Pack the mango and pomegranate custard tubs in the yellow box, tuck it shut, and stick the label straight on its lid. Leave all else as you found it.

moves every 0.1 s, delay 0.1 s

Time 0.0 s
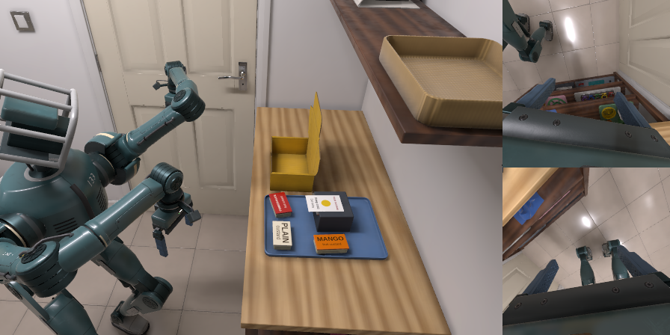C538 R454688407500600499458499409110e405646351 L430690566500600500543500590110e454634496

hold
R500498500 L500498500
R500494500e500494500 L500494500e500494500
R500489500e500488500 L500489500e500488500
R500483500e500482500 L500483500e500482500
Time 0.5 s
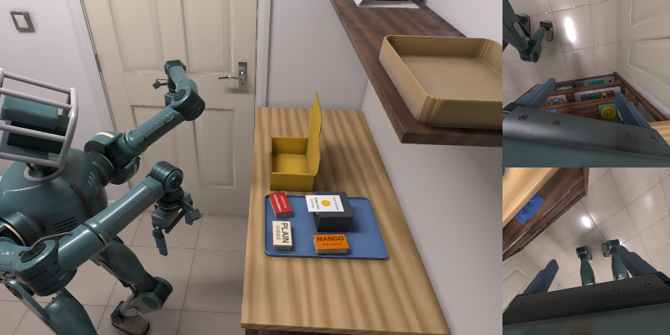C538 R454687407500600499458499409110e405645351 L430688566499600500543500590110e454633496

R500479500e500479500 L500479500e500480500
R500474500e500477501 L500474500e499477500
R500474500e500477501 L500474500e499478500
R500477500e500478500 L500477500e500478500
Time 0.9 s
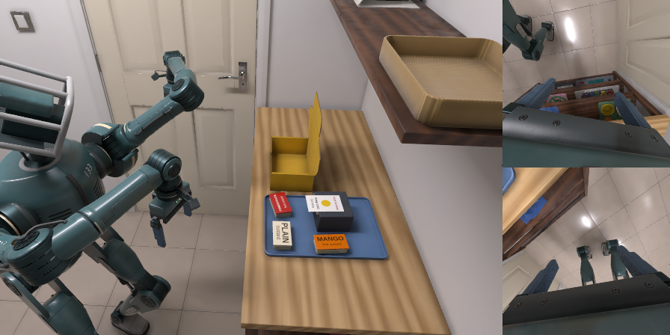C538 R454677407500600499458499409110e405636351 L430679566500600500543500590110e454625496

R500478500e500478500 L500478500e500478500
R500478500e500478500 L500478500e500478500
R500479500e500479500 L500479500e500479500
R500479500e500479500 L500479500e500479500
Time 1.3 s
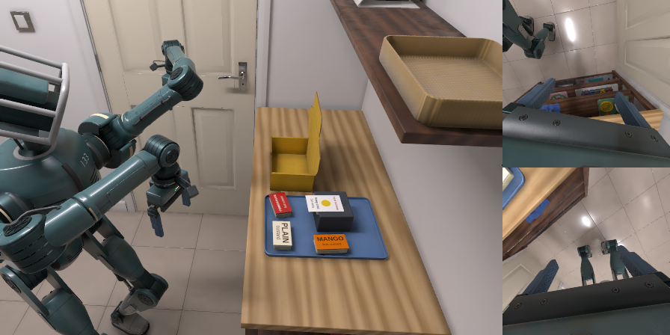C538 R454666407500600499458499409110e405625351 L430668566500600500543500590110e454613495

R500480500e500479500 L500480500e500479500
R500479500e500479500 L500479500e500479500
R500479500e500479500 L500479500e500479500
R500480500e500480500 L500480500e500479500
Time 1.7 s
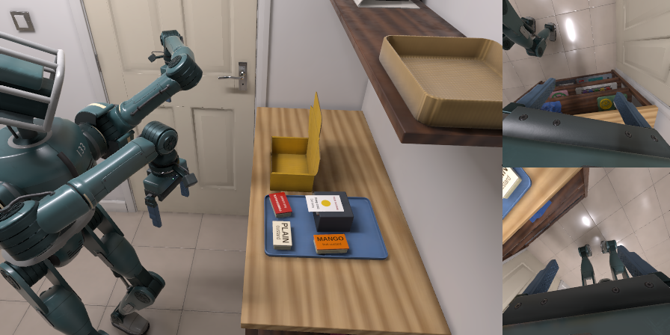C538 R453659407500600499458499409110e405618351 L430660566500600500543500590110e454607495

R500480500e500480500 L500480500e500480500
R500480500e500480500 L500480500e500480500
R500479500e500479500 L500479500e500480500
R500480500e500479500 L500480500e500479500
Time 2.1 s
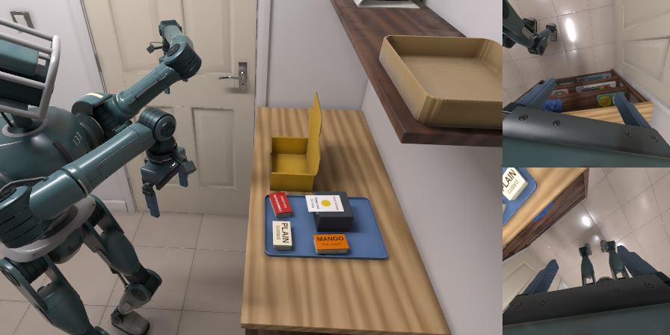C538 R454650407500600499458499409110e405610351 L430652566500600500543500590110e454598495

R500480500e500479500 L500480500e500479500
R500480500e500480500 L500480500e500479500
R500482500e501481499 L500482500e501480500
R500487500e501484499 L500487500e502483501
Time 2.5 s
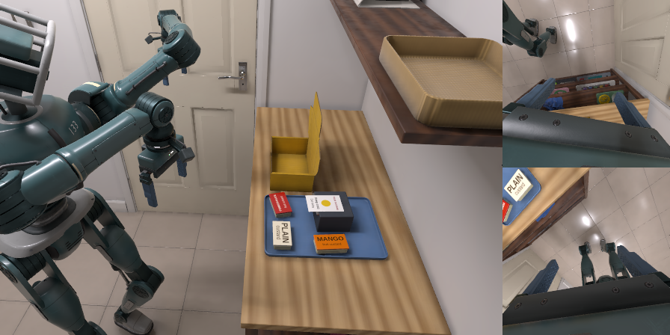C538 R454642407500600499458499409110e405601351 L430643566500600500543500590110e454589495

R500494500e500490499 L500494500e501490501
hold
hold
hold
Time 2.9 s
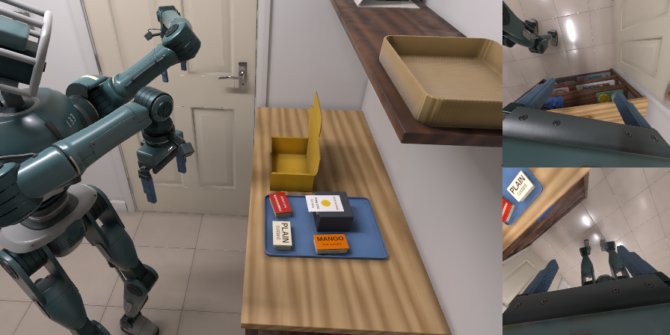C538 R454640407500600499458499409110e405596351 L430641566499600500543500590110e454585496

hold
R500499500
B501501502
B505505506
B511510513
B517516519
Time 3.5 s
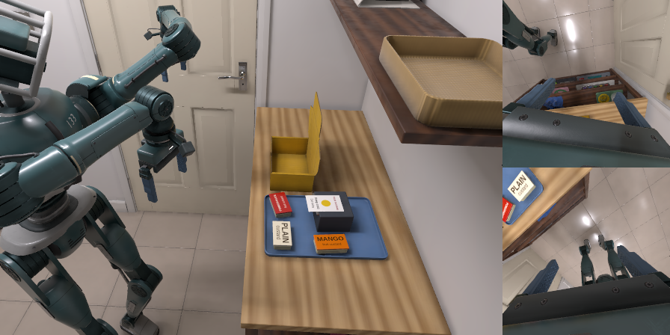C538 R454639408500600499459499409110e407596351 L430641567500600501542500591110e455585497

B522521525
B526525531
B530529536
B534533540
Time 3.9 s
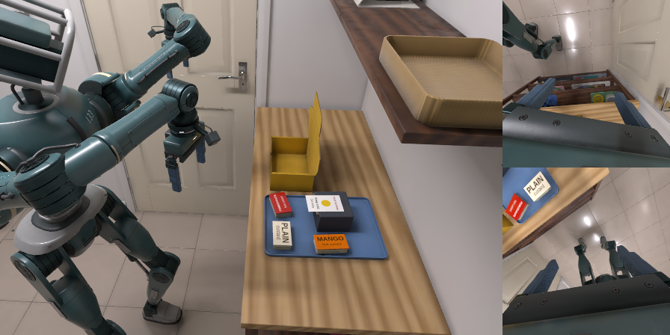C538 R470639421500600499466499406110e430596362 L433641578500600500534500594110e464585511

B537536544
B539538547
B540540548
B540541549
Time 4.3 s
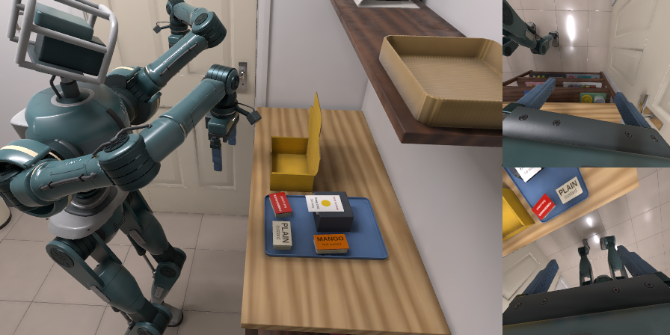C538 R489639440500600499477499403110e453596375 L435641592500600500524500597110e472585527

B540541549
B540540549
B539538547
B536535544
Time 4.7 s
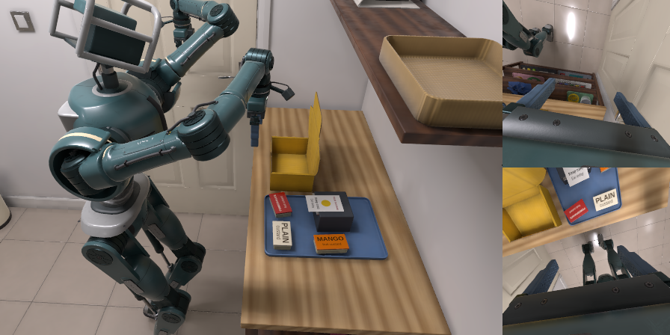C538 R512639472500600499493499400110e490596405 L434641613499600500508500600110e482585558

B533533540
B530529536
B527525531
B522521526
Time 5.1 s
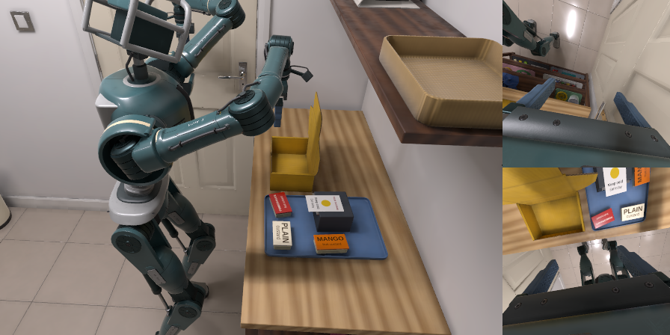C538 R525639496500600499504499400110e510596426 L432641628499600500496500600110e485585577

B517516520
B511511514
B506505507
hold
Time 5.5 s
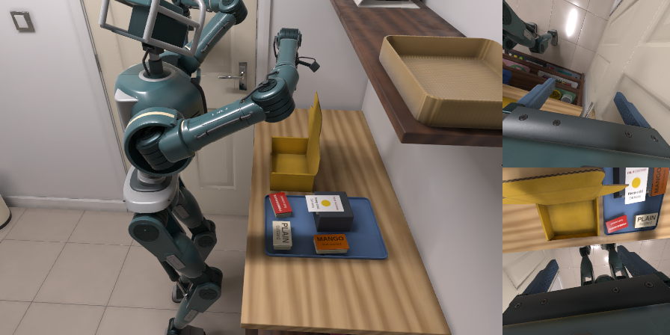C538 R530639508500600499509499400110e517596435 L430641634499600500491500600110e486585584

hold
hold
hold
hold
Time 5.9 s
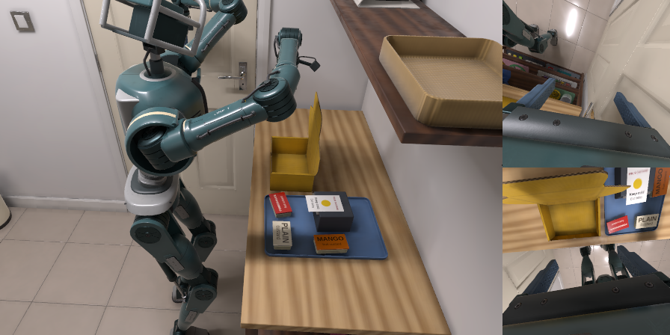C538 R531639508500600499510499400110e517596435 L430641634499600500491500600110e486585585

hold
R500501499500501500464
R500505497500503499500
R500511495499507499500
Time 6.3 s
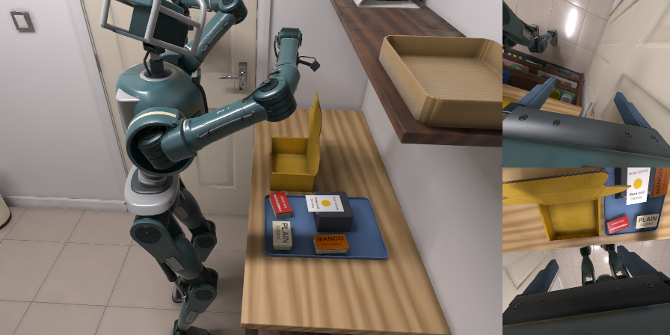C538 R531639508500600499509499400106e517596435 L430641634499600500491500600110e486585585

R500519491498512498500
R499525487497516497500
R499527485497518496500
R499528485498518496500
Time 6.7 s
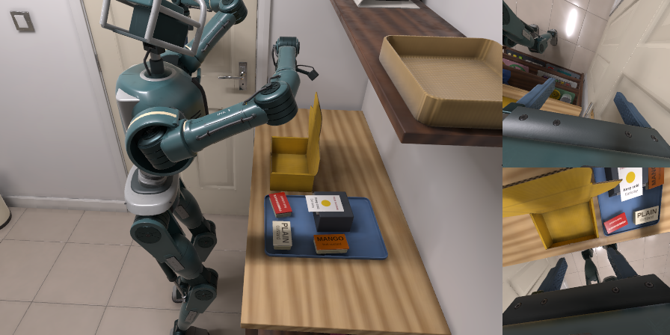C538 R530648503504600496490496401074e518598431 L430641634499600500491500600110e486585585

R500528485497518496500
R499528485497518497500
R499528485497518496500
R499528485497518496500e501503495
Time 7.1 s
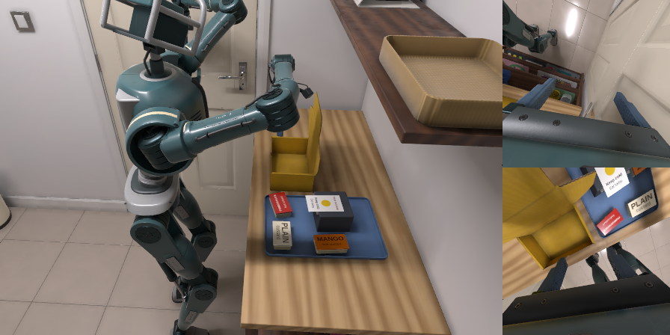C538 R530658498507599491467494406074e519600428 L430641634499600500491500600110e486585585

R499528486497518496500e501503497
R499527485497518497500e501504497
R498528485498518497500
R499528485498518496500
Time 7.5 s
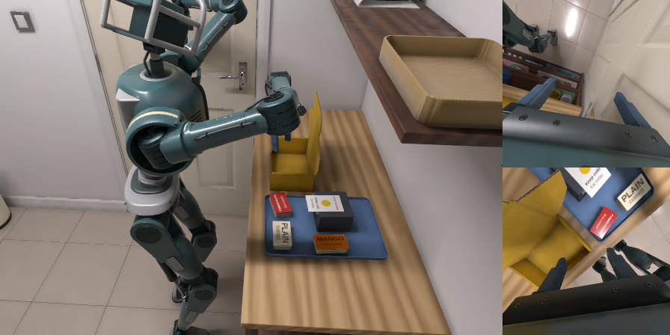C538 R530670492510598484444493418074e520602427 L430641634499600500491500600110e486585585

R499528485497518496500
R498527485497518496500
R498528485497518497500
R499528485497518497500
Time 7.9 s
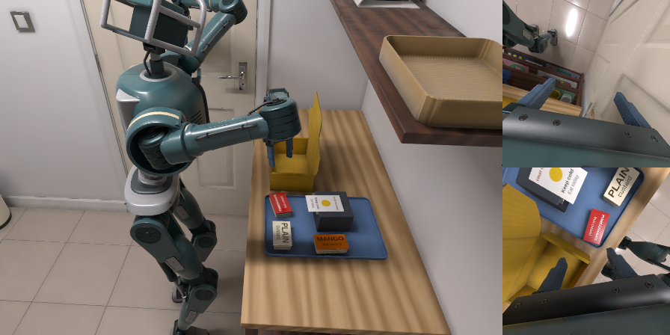C538 R530682485511597478424494436074e521605426 L430641634499600500491500600110e486585585

R498528485497518496500
R498527486497518496500
R498527486497518496500
R498527486497517496500
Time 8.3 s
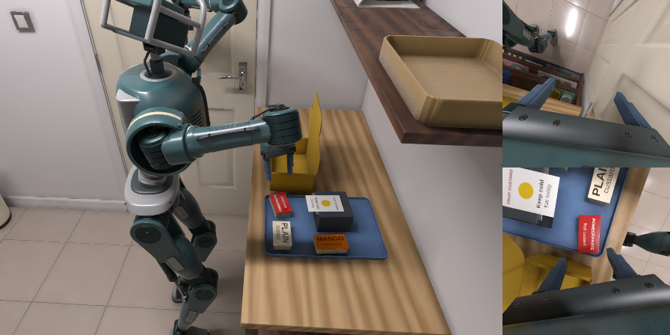C538 R529694479509595471409496458074e522610426 L430641634499600500491500600110e486585585

R498522488498514497500
R499515492499510498500
R500507496
R500502499
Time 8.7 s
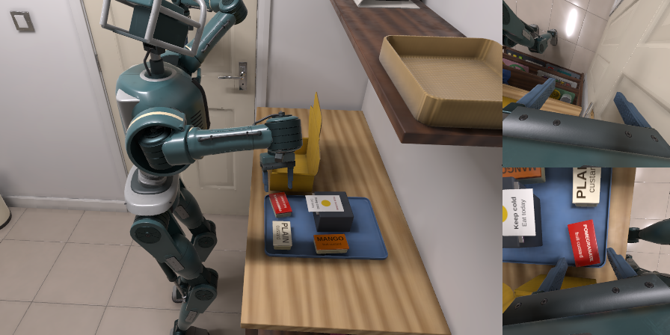C538 R529703474507594467402500478074e523615427 L430641634499600500491500600110e486585585

hold
hold
R502505496
R503511493
R504520489e501508497
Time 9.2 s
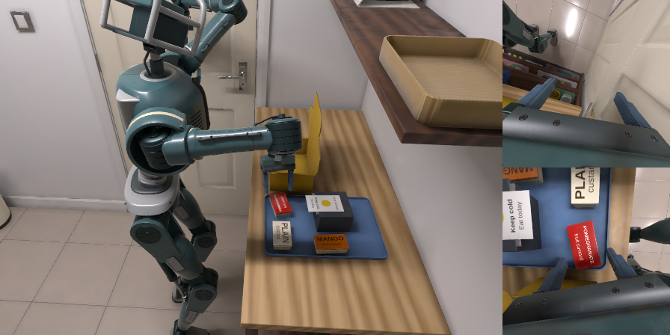C538 R529705473507594467402500479074e523616426 L430641634499600500491500600110e486585585

R504524488
R503522490500501500500
R502516494
R501509497
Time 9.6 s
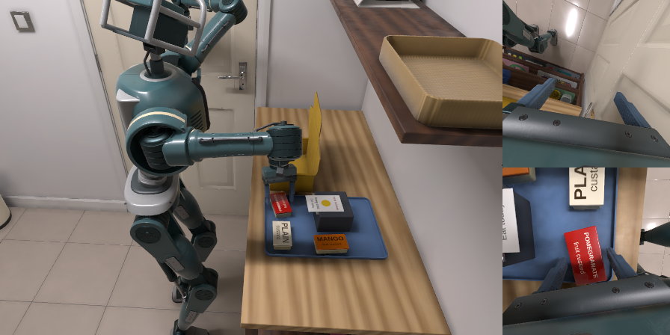C538 R531714469507594467402500480074e524620425 L430641634499600500491500600110e486585585

R500503499
hold
hold
R500500500500500500479
hold
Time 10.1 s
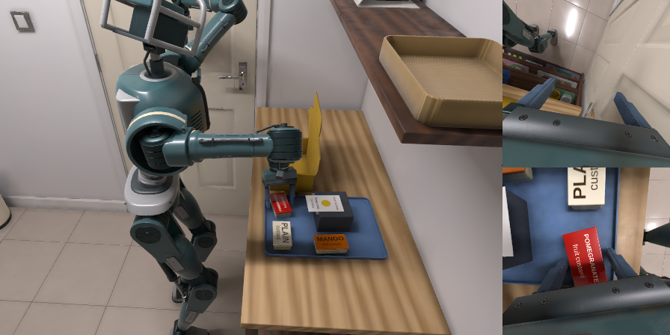C538 R531715468507594467402500480074e524622425 L430641634499600500491500600110e486585585

hold
hold
hold
hold
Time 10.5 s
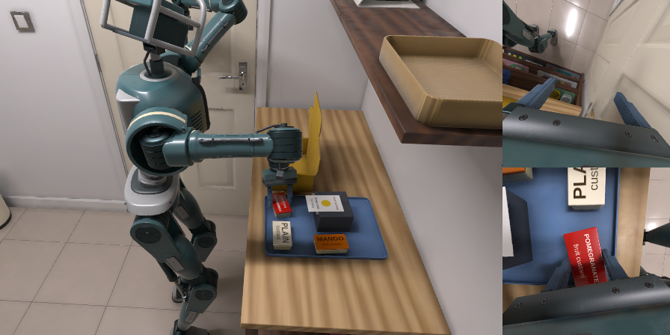C538 R531715468507594467402500480056e524622425 L430641634499600500491500600110e486585585

R500499500
R500494500
R500487500500499500500
R501478501500496500500
R501473501500493500500
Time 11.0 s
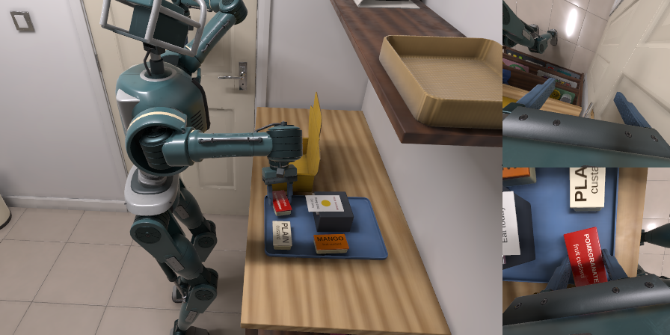C538 R531712468507594467402500478056e524620424 L430641634499600500491500600110e486585585

R502480502500488500500
R502489503500483500500
R503491506499481500500
R505486509500481500500
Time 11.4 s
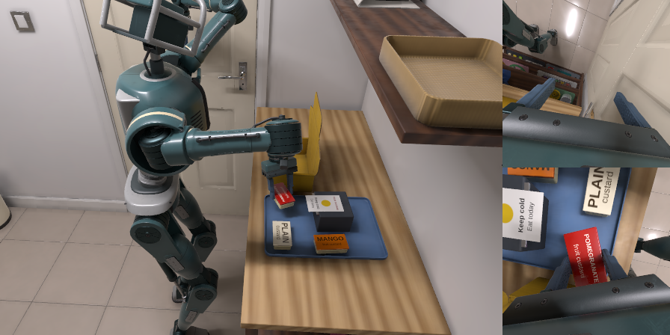C538 R532704470515594469410500457056e523614422 L430641634499600500491500600110e486585585

R506480512500481500500
R507476515500481500500
R508477520500481500500
R509481525500482500500
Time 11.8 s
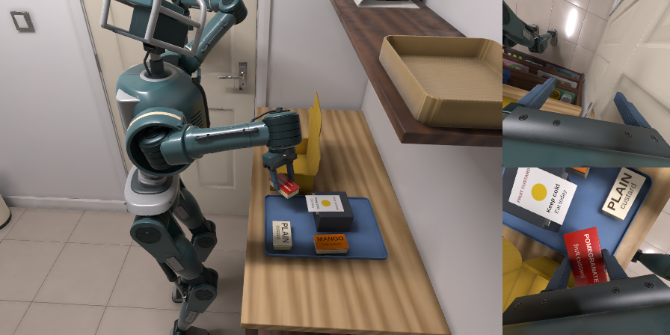C538 R534696475521594473423499436056e522610423 L430641634499600500491500600110e486585585

R509488533500482500500e500494521
R509494541500481499500e501499528
R509498547501481499500e501504533
R509500550501481500500e500507535
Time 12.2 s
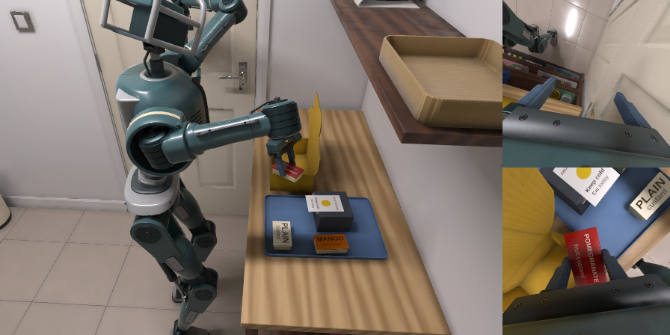C538 R538692489528594480443499418056e522607431 L430641634499600500491500600110e486585585

R510500551501481500500
R509501551500481500500
R509501551500481499500
R509501551501481499500
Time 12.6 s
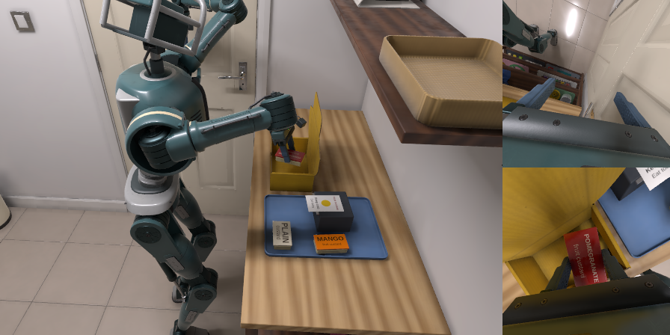C538 R541692511532594488467499406056e521611446 L430641634499600500491500600110e486585585

R509500548501482499500
R508500543501484500500
R506500532501488500500
R504500520500493500500
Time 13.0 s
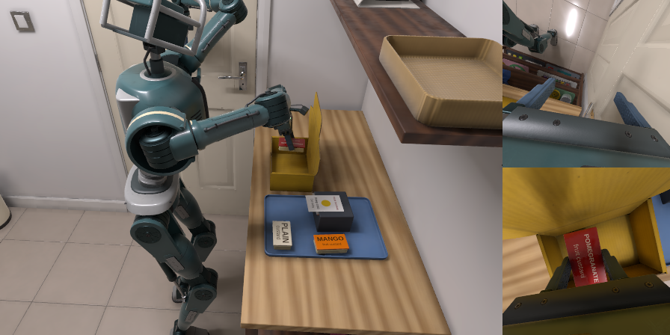C538 R545692530533594497491500400056e518617460 L430641634499600500491500600110e486585585

R502500509500497499500
hold
R500500500
hold
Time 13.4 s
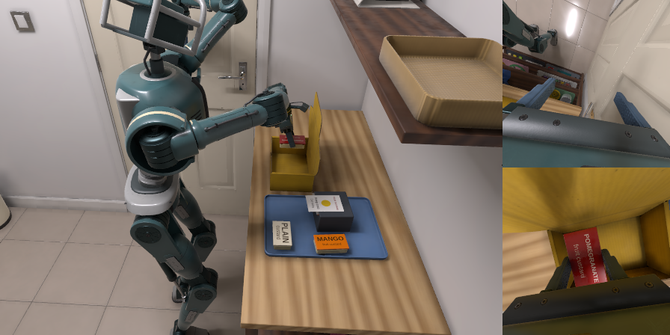C538 R545692534534594498496500400056e517619464 L430641634499600500491500600110e486585585

R500500500
R500506499
R501514497
R502526496
R502536497500499500500
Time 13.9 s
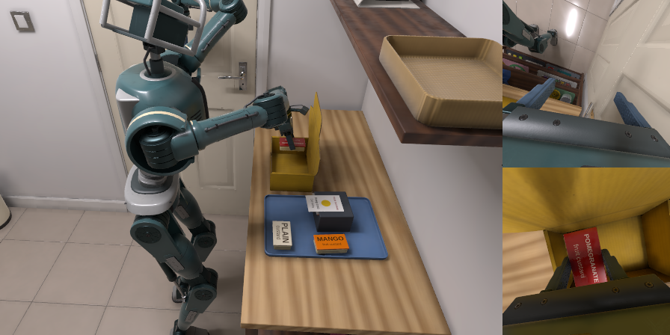C538 R546698533534594498495500400056e517622464 L430641634499600500491500600110e486585585

R500541499
R500538500e499532501
R499528500
R500518499
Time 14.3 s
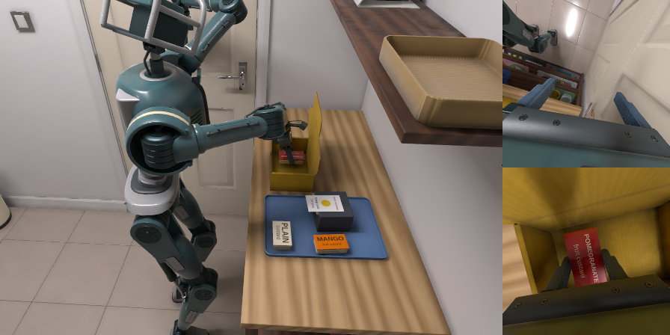C538 R546712533534594498496500400056e517631465 L430641634499600500491500600110e486585585

R500507500
R500502500
hold
hold
R499501500500500500512
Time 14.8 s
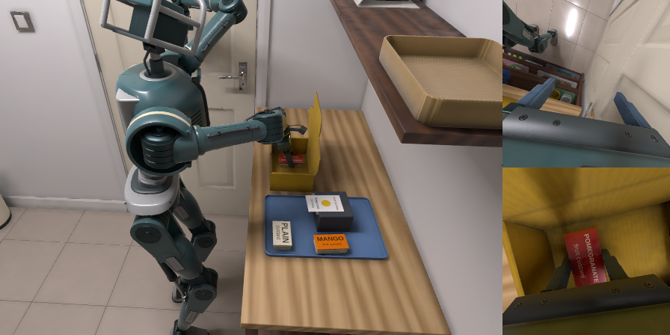C538 R546715532534594498496500400056e516635465 L430641634499600500491500600110e486585585

hold
hold
hold
R501496500
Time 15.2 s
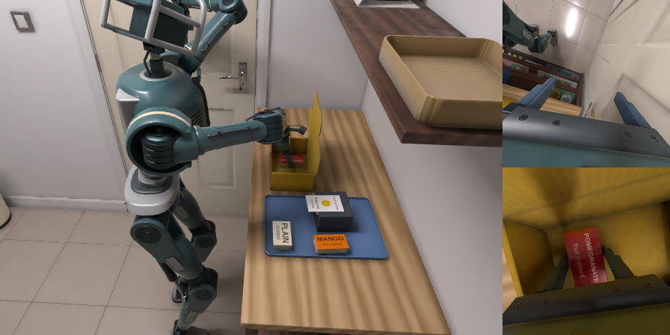C538 R546716532534594498496500400068e516635465 L430641634499600500491500600110e486585585

R501490500
R501478500
R501465500
R501457494
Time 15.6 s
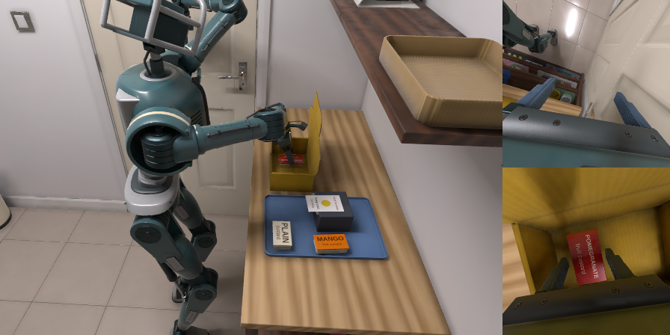C538 R546709532534594498496500400068e517632464 L430641634499600500491500600110e486585585

R502456485
R504467471
R505484457
R506497447
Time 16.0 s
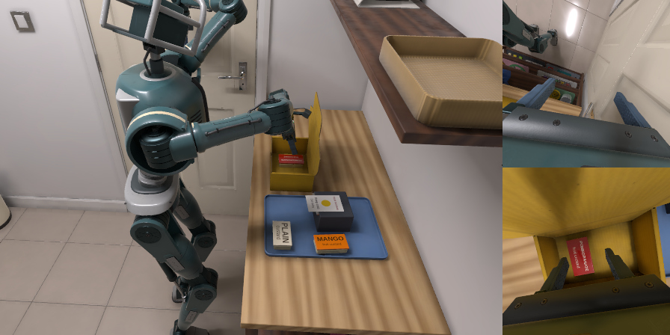C538 R547693521534594499497500400068e521619451 L430641634499600500491500600110e486585585

R506501443
R506501443
R506501443
R506501444
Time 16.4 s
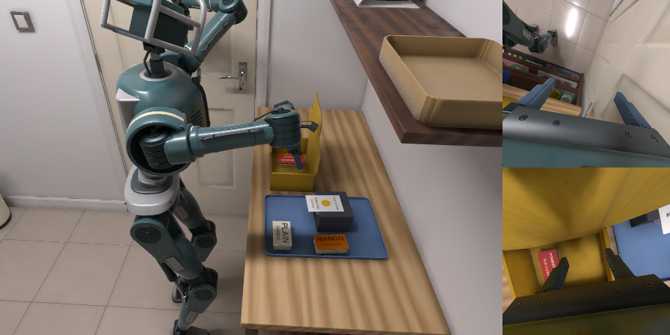C538 R550694500535594499496500400068e523616434 L430641634499600500491500600110e486585585

R506501444
R506501444
R506501444e486495451
R507501444e483496453
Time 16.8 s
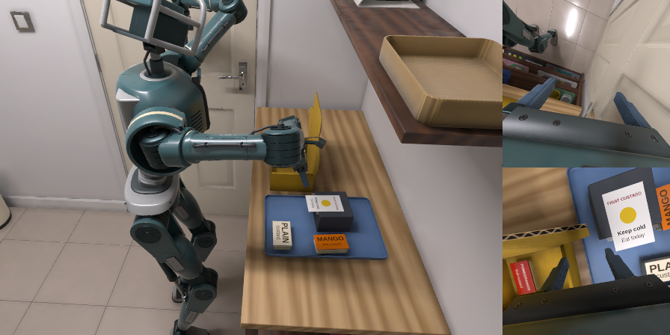C538 R553694474534594499496500400068e519614407 L430641634499600500491500600110e486585585

R509500445e480498454
R510501444500499500500e477501455
R510501444e475502458
R511502444
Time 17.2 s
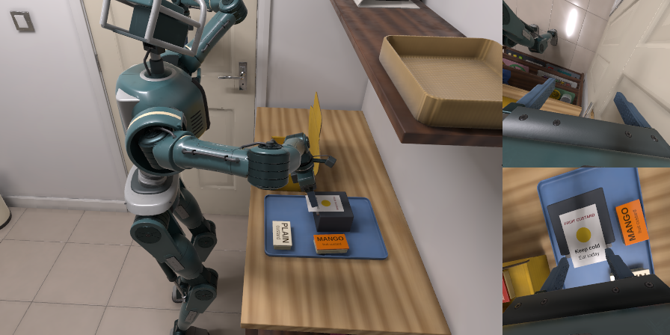C538 R557694451534594500498500400068e510613388 L430641634499600500491500600110e486585585

R512502445499499500500
R512505449499498500500
R511511455499496500500e477516473
R508516468500495500500
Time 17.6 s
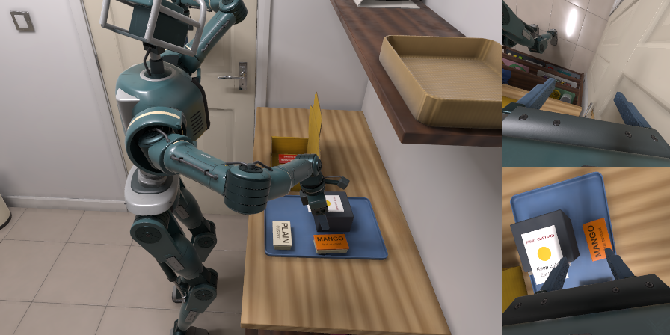C538 R561696432534594500500500400068e502616377 L430641634499600500491500600110e486585585

R505517483500495500500
R503512495
hold
hold
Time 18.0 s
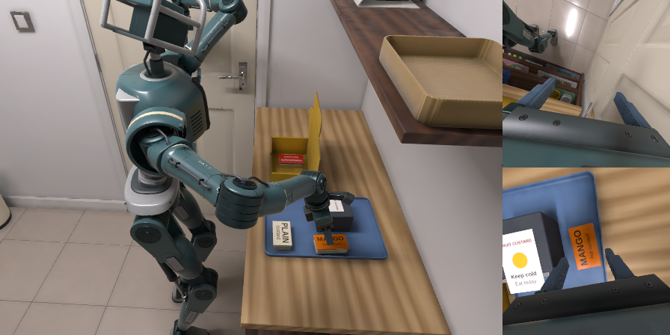C538 R563702425534594502506500400068e498621373 L430641634499600500491500600110e486585585

R500500500
hold
R501504500
R503510501
R506518501
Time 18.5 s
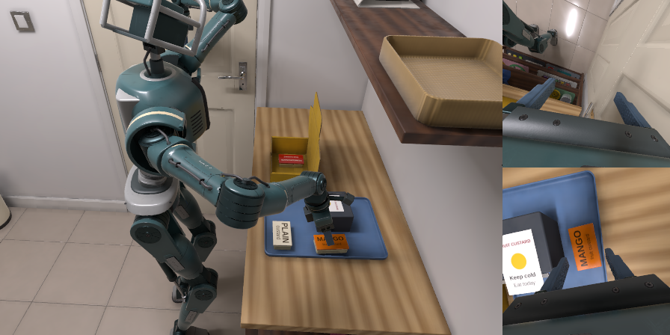C538 R564704425534594502505500400068e499622373 L430641634499600500491500600110e486585585

R509524501
R509526500
R508521501
R505513500
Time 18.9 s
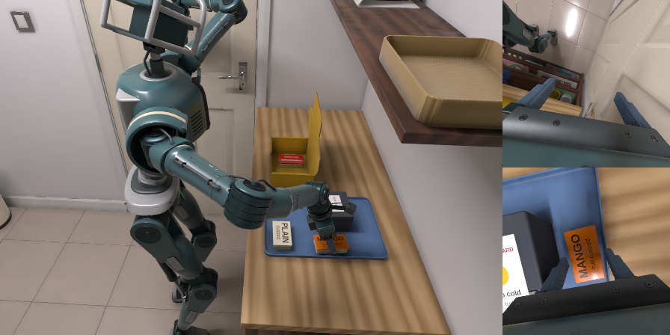C538 R567712426534594502505500400068e502625376 L430641634499600500491500600110e486585585

hold
R500501500
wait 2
R500500500500500500485
hold
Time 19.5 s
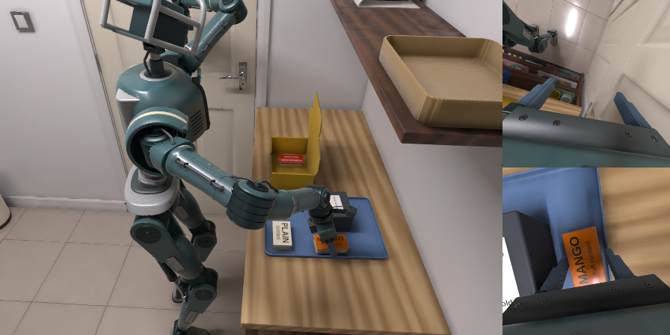C538 R568715426534594502505500400068e504627378 L430641634499600500491500600110e486585585

hold
hold
hold
hold
R500497500 L500498497500499501500
